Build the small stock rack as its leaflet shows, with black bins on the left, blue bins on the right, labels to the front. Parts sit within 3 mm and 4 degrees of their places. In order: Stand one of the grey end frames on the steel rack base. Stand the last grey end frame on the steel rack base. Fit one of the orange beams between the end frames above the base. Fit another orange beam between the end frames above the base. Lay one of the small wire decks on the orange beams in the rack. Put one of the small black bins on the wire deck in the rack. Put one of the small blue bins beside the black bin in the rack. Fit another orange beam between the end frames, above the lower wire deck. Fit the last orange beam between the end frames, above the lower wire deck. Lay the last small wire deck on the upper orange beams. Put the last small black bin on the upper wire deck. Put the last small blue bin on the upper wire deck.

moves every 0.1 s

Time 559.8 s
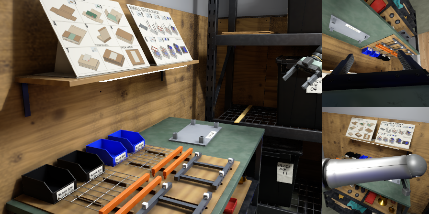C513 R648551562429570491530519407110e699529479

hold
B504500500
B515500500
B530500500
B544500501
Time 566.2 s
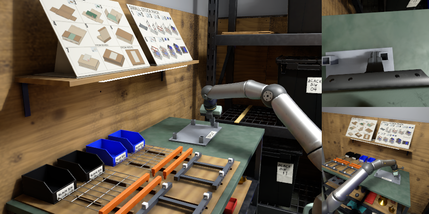C513 R574619633521586546590501457000e617560535

R512500495499502500500
R517500492499504499500
R519500491499506499500
R521500490499506499500
R521500490499506498500
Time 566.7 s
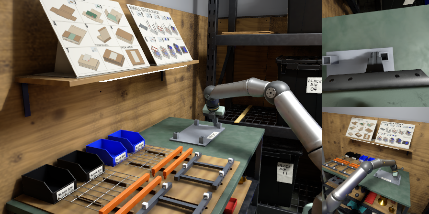C513 R579619629523587544587502451000e619555532

R522500490499506498500
R522500490499506498500
R522500490499506498500
R521500491499506499500
R522500490499506499500e509491495
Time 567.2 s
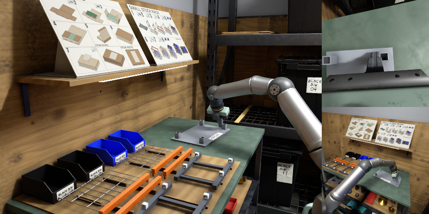C513 R585619625527587541582502443000e622552529

R521500490499506498500e509492495
R521500490499506498500
R521500490499506498500
R522500489499506498500
R522500488499506498500
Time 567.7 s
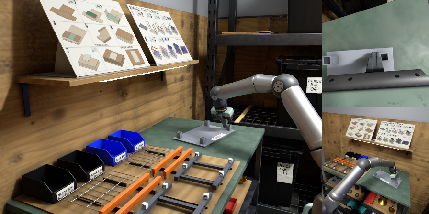C513 R591619620531587539577502436000e624548526

R522500487499506498500
R521501488499506498500
R521501487499506498500
R520501487499506498500
R519501487499506498500
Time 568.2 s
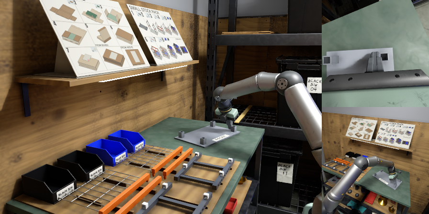C513 R596619615534587536571502429000e626545522

R519501487499506498500
R519501486498506498500
R519501486499505498500
R519501485499505498500
R518501485498506498500
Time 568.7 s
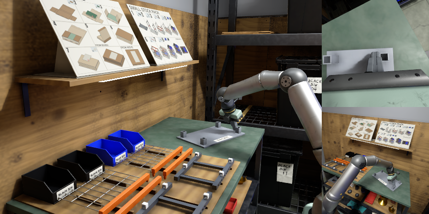C513 R601619610537587533564502423000e628542518

R515501488498505499500
R509501495
R501499502
R495492502499501498500
R487482499
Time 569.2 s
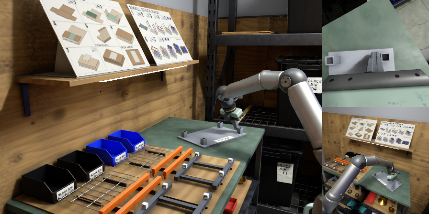C513 R601616609540587530561500421000e627542518

R486470495500500500500
R489463493
R491466493e503497495
R494475496
R499487499
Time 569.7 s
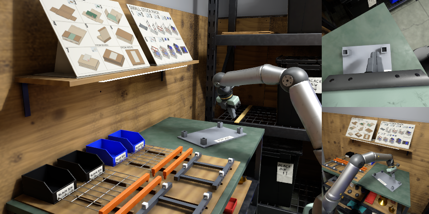C513 R596600606539587530561500421000e627541516

hold
R500500501
hold
R500500500
R500498500
R500494500e500493500
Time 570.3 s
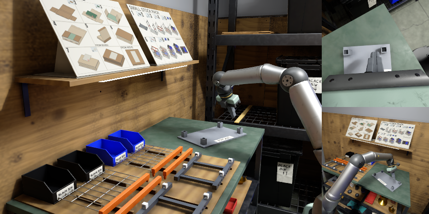C513 R596599606540587530561500421000e627541516

R500490500e500488500
R500486500e500484500
R500483500e500482500
R500479500e500480500
R500476500e500479500
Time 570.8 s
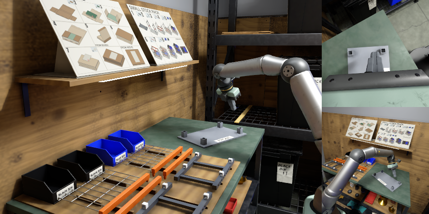C513 R596589606540587530561500421000e627532516

R500475500e500479500
R500477500e500479500
R500479500e500479500
R500480500e500479500
R500480500e500479500
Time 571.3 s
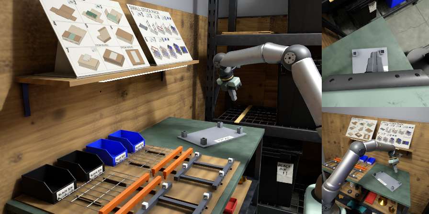C513 R596576606540587530561500421000e627520516

R500479500e500479500
R500479500e500479500
R500478500e500479500
R500480500e500479500
R500480500e500479500
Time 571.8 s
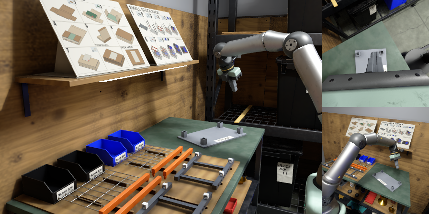C513 R596565606540587530561500421000e627508516

R500479500e500479500
R500479500e500479500
R500479500e500479500
R500479500e500479500
R500479500e500479500
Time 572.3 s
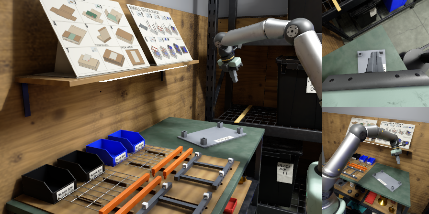C513 R596553606540587530561500421000e627496516

R500479500e500479500
R500480500e500479500
R500479500e500479500
R500479500e500479500
R500480500e500479500
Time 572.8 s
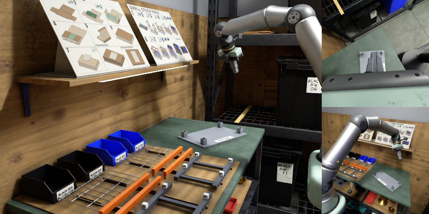C513 R596541606540587530561500421000e627484516

R500480500e500479500
R500478500e500479500
R500479500e500479500
R500482500e500479500
R500486500e500480500
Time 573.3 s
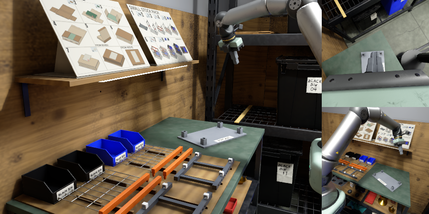C513 R596530606540587530561500421000e627473516

R500490500e500486500
R500495500e500494500
R500498500
hold
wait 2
R494505494
